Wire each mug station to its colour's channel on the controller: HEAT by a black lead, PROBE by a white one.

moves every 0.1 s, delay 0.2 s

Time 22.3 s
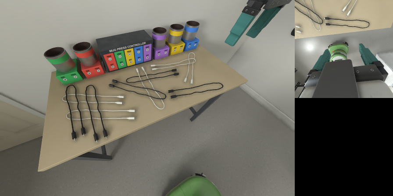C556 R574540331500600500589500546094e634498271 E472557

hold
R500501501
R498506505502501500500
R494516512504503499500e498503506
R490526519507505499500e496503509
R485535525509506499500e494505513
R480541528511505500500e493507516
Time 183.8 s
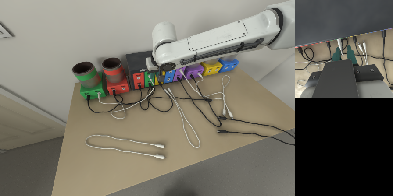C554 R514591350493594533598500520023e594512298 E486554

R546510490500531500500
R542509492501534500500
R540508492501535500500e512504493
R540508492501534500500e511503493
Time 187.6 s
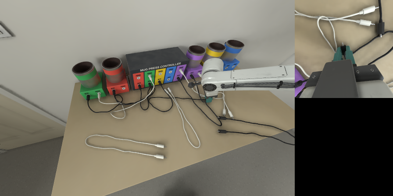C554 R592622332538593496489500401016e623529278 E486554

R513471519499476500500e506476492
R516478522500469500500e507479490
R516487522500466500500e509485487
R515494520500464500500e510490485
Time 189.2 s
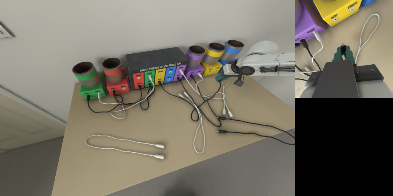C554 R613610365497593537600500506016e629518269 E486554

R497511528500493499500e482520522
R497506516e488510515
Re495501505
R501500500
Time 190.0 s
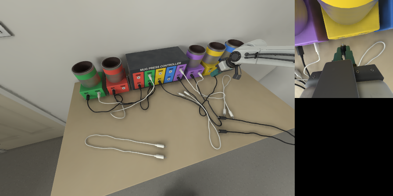C554 R613614379491593536597500525016e623526278 E486554

R499499506
R498500507
R499500505
R499500505
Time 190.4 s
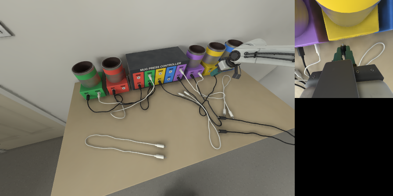C554 R613614381491593536597500525016e621527280 E486554

R498500506
R498500506
R498499507
R497498510
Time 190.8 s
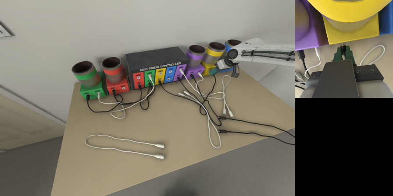C554 R612614383491593536597500525016e620528282 E486554

R496499512
R496499515
R495499517
R495499517504500501500
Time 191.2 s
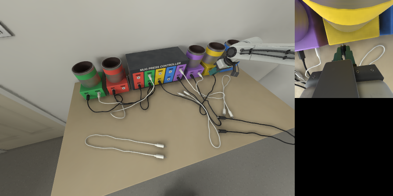C554 R612614383491594533597500525016e618529283 E486554

R495498516
hold
hold
R496496511
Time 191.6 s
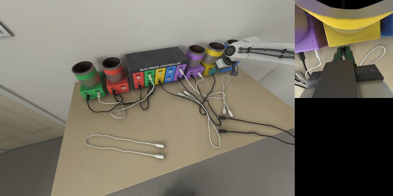C554 R612615384491594532597501526016e617530284 E486554

R497496508
hold
R497496508
hold
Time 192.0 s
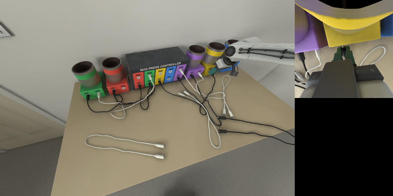C554 R612615384491594533597500525016e618530283 E486554

hold
R498496503
R499496499e506493494
R500497497
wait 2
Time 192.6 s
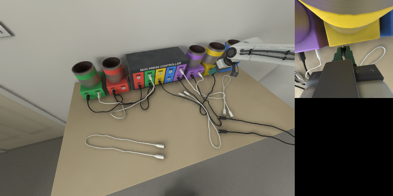C554 R612615383490593536597500526016e620529282 E486554

hold
hold
R503497488
R507497476
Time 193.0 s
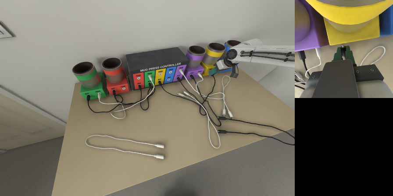C554 R612615383490593536597500526016e620529281 E486554

R510504467e522489474
R508515466e519494476
R506521476e513503486
R503520488e504508495
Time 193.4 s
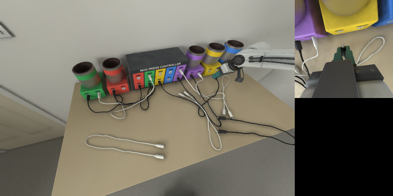C554 R615617371490593536597500525016e628525272 E486554

R500513497e500507500
hold
R500500500
hold
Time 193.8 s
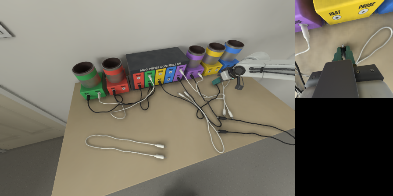C554 R616623368490593536597500526016e629528271 E486554

hold
R500499500500500500511
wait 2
R500500500
hold
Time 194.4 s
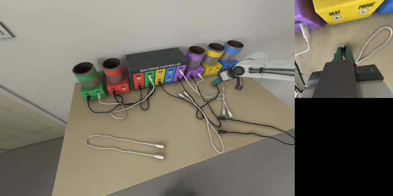C554 R616623368490593536597500526016e629528271 E486554

hold
R500500500500500500497
hold
hold
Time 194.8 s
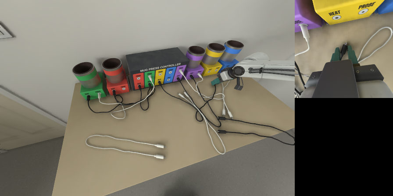C554 R616623368490593536597500526027e629528271 E486554

hold
hold
R500500500500500500497
R500500500500500500490
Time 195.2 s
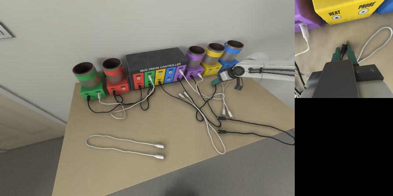C554 R616623368490593536597500526024e629528271 E486554

R500500500500500500490
R499501500500500500492
R500501500500500500492
R500501500500500500492
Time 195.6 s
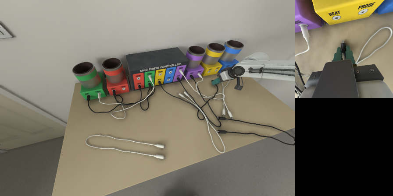C554 R616623368490593536597500525016e629528271 E486554

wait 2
R498494504
R497487509
R496481515
R495481519
R494486519
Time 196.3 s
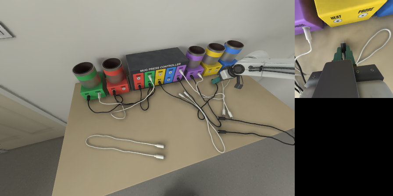C554 R615620371490593536597500525016e627527273 E486554

R495493516
R498498509
R499499503
hold
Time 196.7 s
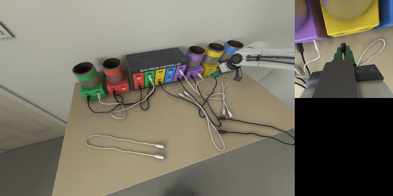C554 R613615378490593536597500525016e624527277 E486554

hold
hold
R500500503
R499500506
R499500507
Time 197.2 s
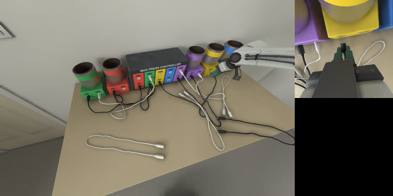C554 R613615379490593536597500525016e623528278 E486554

R499499506
R499499505
R498500505e495499506
R497500507
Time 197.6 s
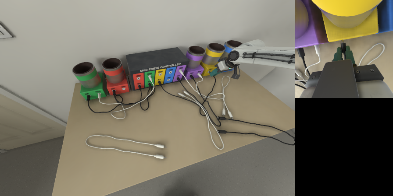C554 R613615381490593536597500525016e622529280 E486554

R497499510
R497498511
R497498512
R497498514
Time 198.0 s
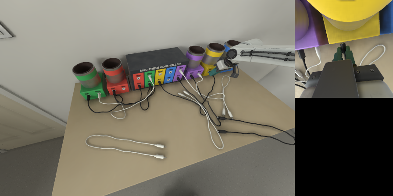C554 R612616382490594534597501526015e619529282 E486554

R497498515
hold
hold
hold
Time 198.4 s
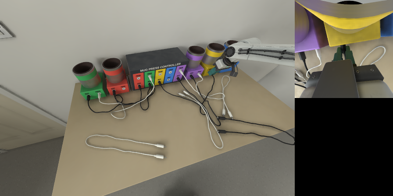C554 R612616384490594532597501526015e617530284 E486554

hold
R498498508
R499498506
R499498505
hold
R499498505503500500500
